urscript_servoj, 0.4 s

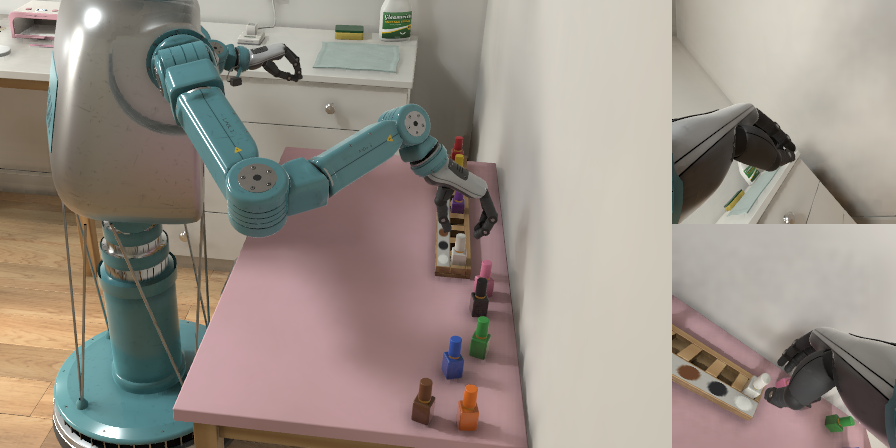R joints 22 70 -3 111 43 -75 55, 523 -489 861, 8 2 -100, 85 -53 6, 38, tips 16 20 124, 21 74 125, 4 74 125. L joints 19 88 -53 138 -47 -60 118, 476 337 854, 71 1 -71, -71 -1 -71, 0, tips 14 -43 124, 21 -53 125, 4 -49 125. Torso joints 199. Base. Camera -112 -1529 1560, 31 81 -51, 94 -34 3
servoj([0.3845, 1.2216, -0.0561, 1.9321, 0.7518, -1.3153, 0.9549]) # right
rq_move(153) # right
set_thumb([0.016, 0.020, 0.124]) # right
set_index([0.021, 0.074, 0.125]) # right
set_middle([0.004, 0.074, 0.125]) # right
servoj([0.3395, 1.5364, -0.9296, 2.4009, -0.8198, -1.0388, 2.0579]) # left
rq_move(255) # left
set_thumb([0.014, -0.043, 0.124]) # left
set_index([0.021, -0.053, 0.125]) # left
set_middle([0.004, -0.049, 0.125]) # left
set_torso([0.199])
set_base([0.000, 0.000, 0.0000])

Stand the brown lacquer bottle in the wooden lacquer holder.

servoj([0.1642, 1.3237, 0.1713, 1.8969, 0.8504, -1.3499, 0.9377]) # right
rq_move(154) # right
set_thumb([0.013, -0.045, 0.123]) # left
set_index([0.021, -0.051, 0.124]) # left
set_base([0.000, 0.000, -0.0001])
